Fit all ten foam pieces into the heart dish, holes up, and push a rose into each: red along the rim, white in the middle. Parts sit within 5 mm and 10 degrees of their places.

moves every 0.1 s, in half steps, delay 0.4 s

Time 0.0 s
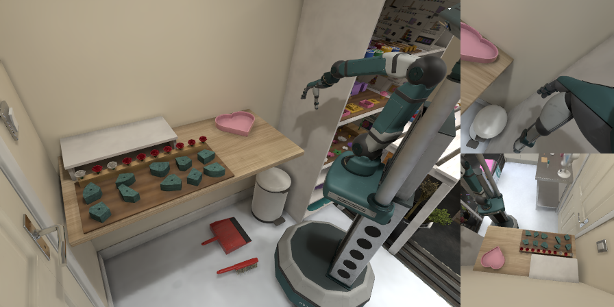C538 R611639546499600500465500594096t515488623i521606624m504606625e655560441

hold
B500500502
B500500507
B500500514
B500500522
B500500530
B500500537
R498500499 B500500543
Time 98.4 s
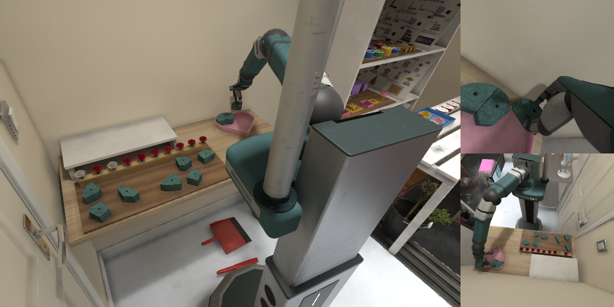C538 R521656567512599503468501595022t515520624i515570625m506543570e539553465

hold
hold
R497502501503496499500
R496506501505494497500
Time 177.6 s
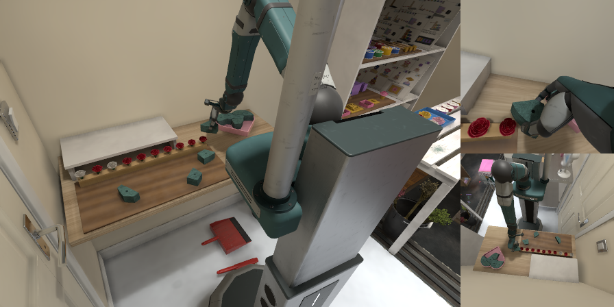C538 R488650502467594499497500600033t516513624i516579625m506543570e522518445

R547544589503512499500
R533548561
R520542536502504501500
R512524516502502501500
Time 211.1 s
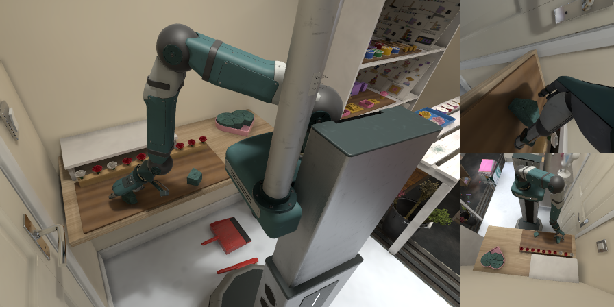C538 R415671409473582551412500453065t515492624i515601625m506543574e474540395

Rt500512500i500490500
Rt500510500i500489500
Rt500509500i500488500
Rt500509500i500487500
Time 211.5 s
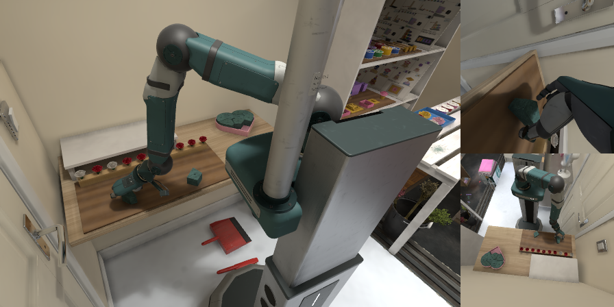C538 R415671409473582551412500453040t515509625i515584626m506543574e474540395

R500500500t500510500i500493500
Rt500501499i500497499
Rm500500498
R500500500496504499500
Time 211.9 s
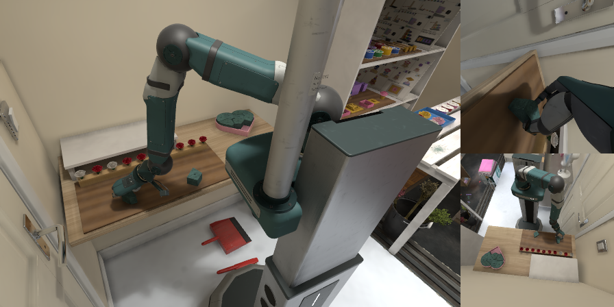C538 R415671409473582551412500453023t515520625i515572626m506543574e474540395

R497500501491508495500m500500497
R497498503482518492500
R496498505471528486500t500503500i500497500
R494498506464536487500
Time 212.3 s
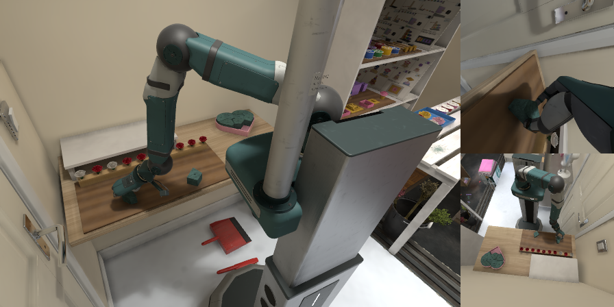C538 R415671409473582551412500453021t515521625i515570626m507543574e474540395

R493498508462542488500
R496498507463544492500
R498500508464546495500
R498500508465546497500
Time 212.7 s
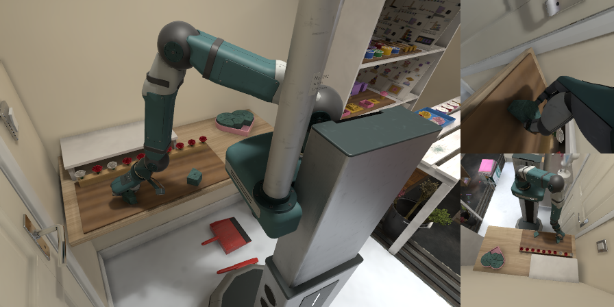C538 R415671409483589543407500463021t515520624i515569626m507543571e474538396

R499500508466548500500
R499500508467548504500
R501500509468548509500
R502500507467548511500
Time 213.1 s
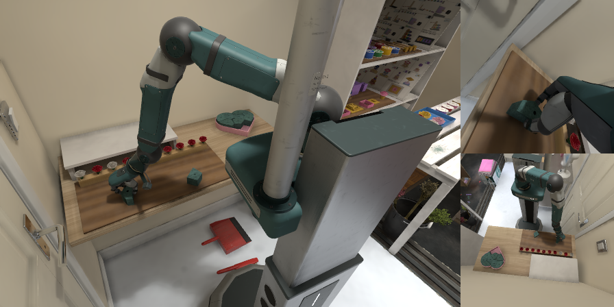C538 R414671409498598520400500493020t515521624i515569626m507543571e475537398

R504500508469548513500
R506502508468546515500t501504500i500496499
R506502506469546517500
R506502506470544522500
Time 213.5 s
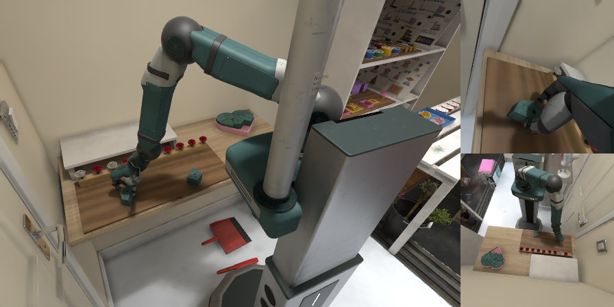C538 R414671410499600496404500527020t515521624i515569626m507543571e475537400

R509502505469542526500
R509504505469540530500
R509504505471536531500
R507504504476528528500
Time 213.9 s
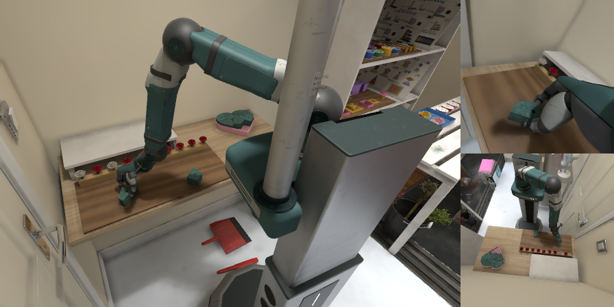C538 R414671410484596477418500557019t515522625i515568626m507543571e475538402

R506504502484518522500
R504502501491510514500
R502502501496504507500
hold
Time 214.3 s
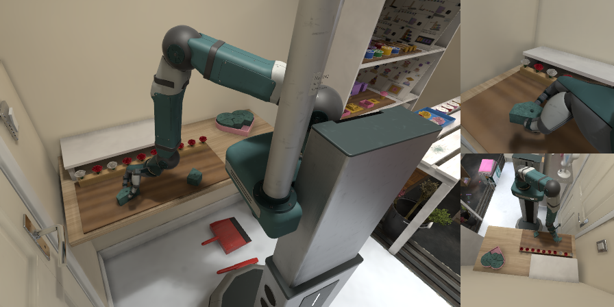C538 R415671411457583465438500578018t515522625i515568626m507543571e474543404

R500500500
hold
hold
R502500501496504505500
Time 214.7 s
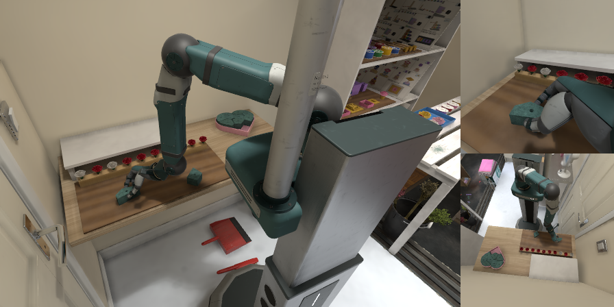C538 R415672411445575464445500584018t515522625i515568625m507543571e474547404

R502500501495506509500
R500494500499500502500
R498484499507494492500
R498466499508492488500
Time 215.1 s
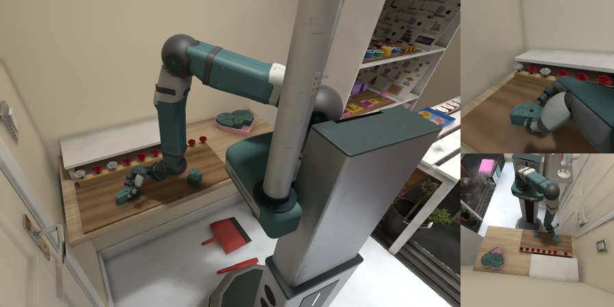C538 R415672411445575464445500584018t515522625i515568625m507543571e473547404

R498450499508492488500
R498436499
R503428503
R522430524500506500500
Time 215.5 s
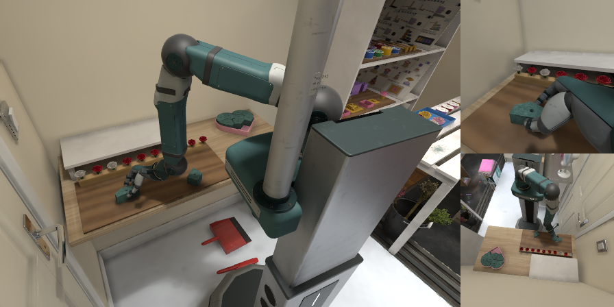C538 R415670411444575464445500584018t515522625i515568625m507543571e474546404

R544440547500512500500
R569464572500520500500t499503499
R588488591500524500500
R596500602500528500500
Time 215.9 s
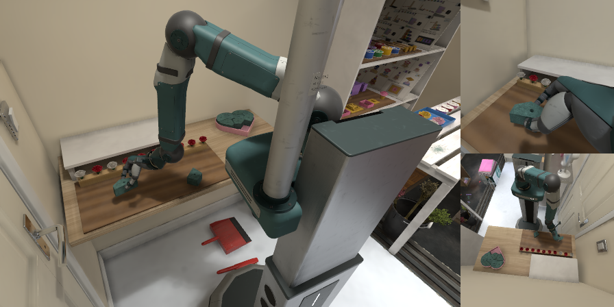C538 R416656412449579465443500582018t515523625i515567625m507543571e480529404

R597502604500530500500
R599500605500532500500
R599500605501532498500
R599502605501532498500
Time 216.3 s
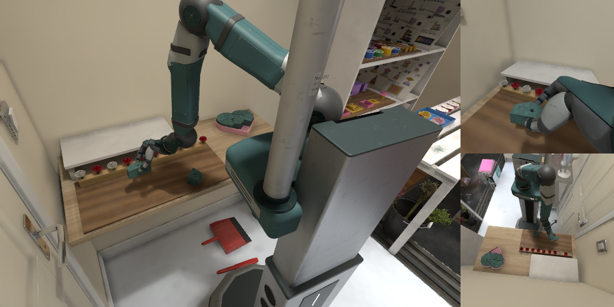C538 R428650425446579471453500588017t515523624i515567625m507543571e485524411

R601502606500534500500
R601502606500536500500
R600502607500534500500
R600502607501534498500
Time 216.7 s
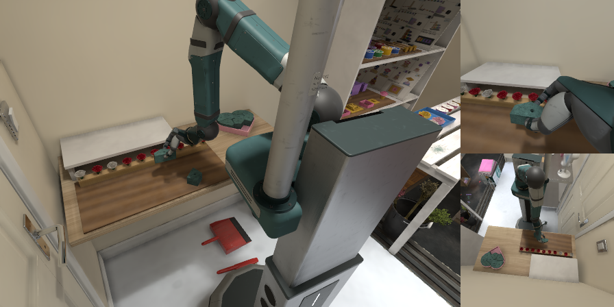C538 R450650448440579485476500597017t514523624i515567625m507543571e496522428

R601500606501534498500
R601500606502534501500
R602500608502532501500
R602502608501532498500
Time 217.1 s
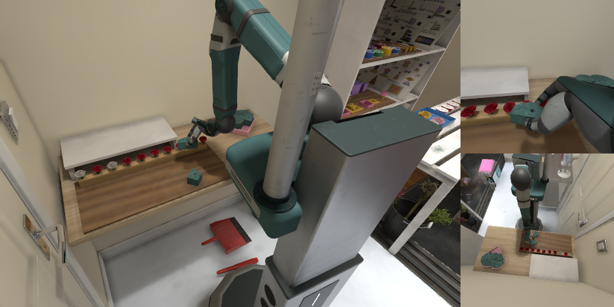C538 R467650467438579497497501600017t514523624i515567625m507543571e505522437

R602502608501530498500
R603500606501530498500
R603500606503528499500
R599506603503526499500
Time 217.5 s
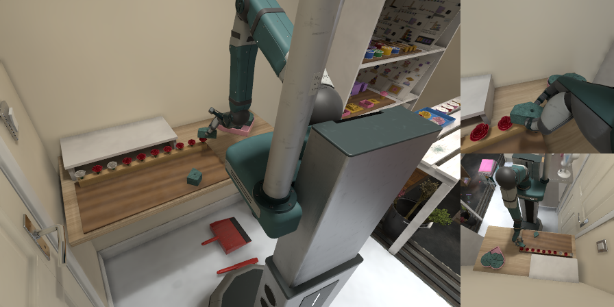C538 R487650488439579512519500598017t514523624i515567625m507543571e519523447

R593514597500524500500
R581530582500520500500
R567542567501514498500
R549546545501510498500
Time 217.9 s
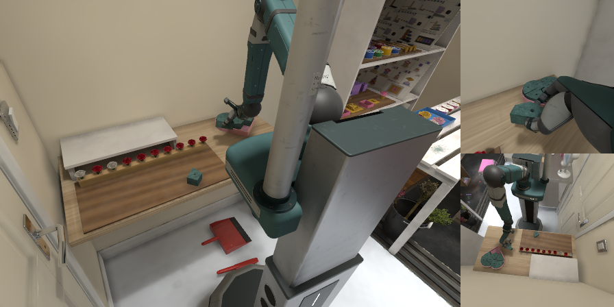C538 R507650509443579523539500592017t514523624i515567625m507543571e532524453

R531538529
R517524512
hold
hold
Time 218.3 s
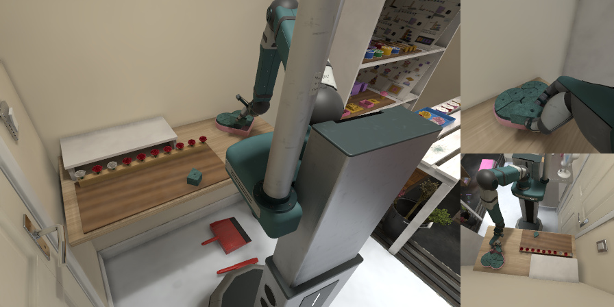C538 R522655526447579531551500586017t514523624i515567625m507543571e542531459

hold
hold
R497504503
R494508505497500501500
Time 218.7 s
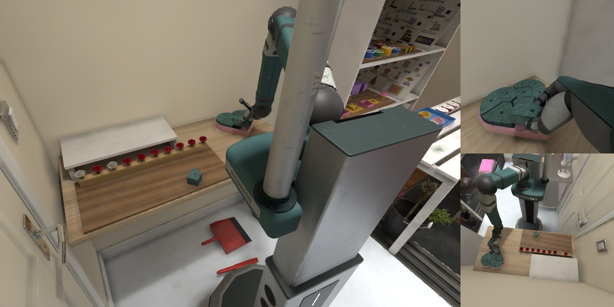C538 R526661529448579532553500585017t514523624i515567625m507543571e544537462

R494516505
R497520501
R499516504
R498510508
R498510506
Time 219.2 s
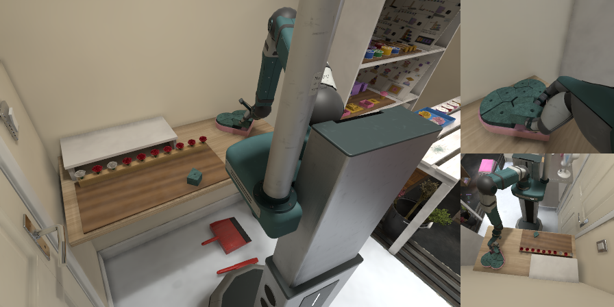C538 R526661530448579532553500585017t514523624i515567625m507543571e544537462

R499512502
R499516502
R500520500
R500522500
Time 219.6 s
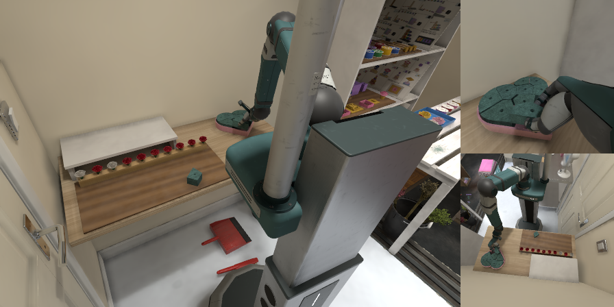C538 R525665531448579532553501585017t514523624i515567625m507543571e543540463

R500520500t501502500
hold
R501504498
hold
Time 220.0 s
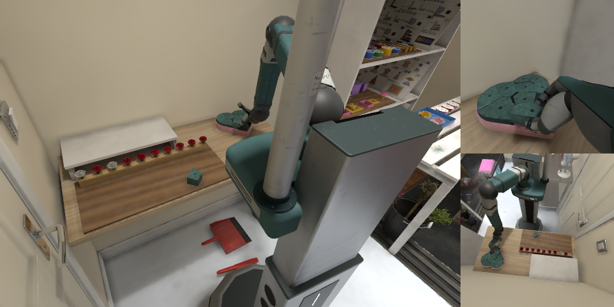C538 R525668531448579531553501585017t514523624i515567625m507543571e543544464

R502500501
hold
Rt500501500i500499500
Rt500499500i500501500
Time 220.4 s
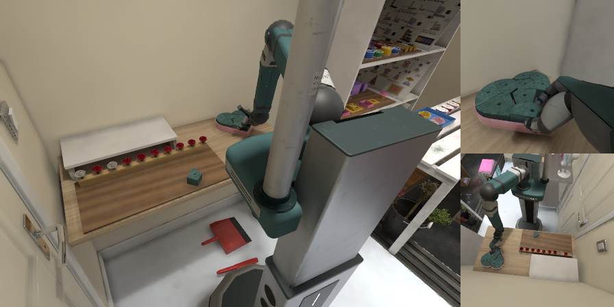C538 R525671531448579531553501585017t515523624i515567625m507543571e543546465

Rt500497500i500503500
Rt500494500i500505500
Rt500485500i500516500m500500502
Rt500488500
Rm500500503
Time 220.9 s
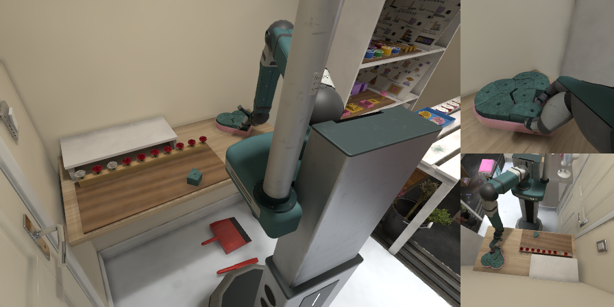C538 R525671531448579532553501585017t515523624i515568626m507543571e543546465

Rt500498500
hold
hold
hold
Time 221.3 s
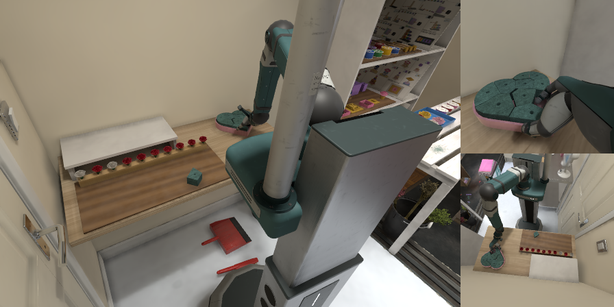C538 R525671531448579532553501585036t515511625i515581626m507543572e543546465

R500496500
R500486500
R500474500
R500462500
R499452497
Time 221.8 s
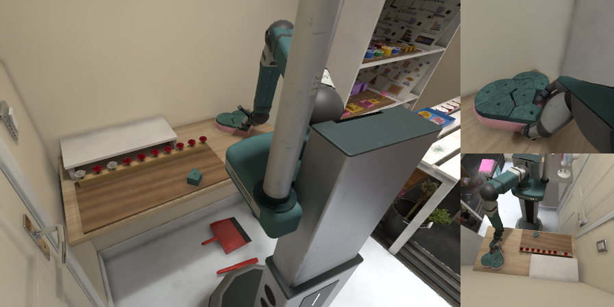C538 R525671531448579532553501585040t515509625i515584625m507543574e543546465

R492440485497496497500
R481436467494488492500
R462454435491476482500
R444476406489464475500
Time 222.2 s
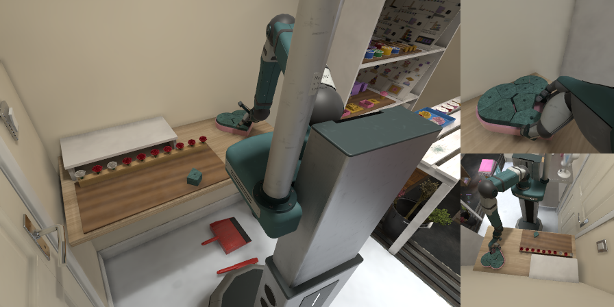C538 R525665531448579532553501585040t515509625i515584625m507543574e543542463

R434492391488456471500
R431498386491450470500
R430500385493446468500
R431500388495444469500
